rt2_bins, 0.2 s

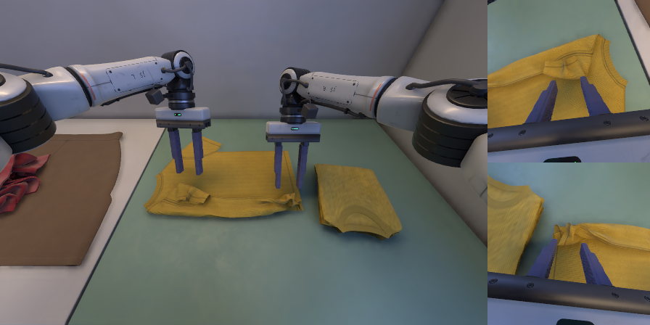R 486 -102 849, -48 -3 -88, -5 100 0, 48. L 505 176 870, -41 -3 -91, 14 99 -10, 48. Base. Head 3 45. Camera 151 4 1260, 70 4 -71, 5 -100 0

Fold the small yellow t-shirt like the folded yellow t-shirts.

0 135 128 132 129 112 128 160 137 128 131 129 114 124 159 128 128 128 128 128
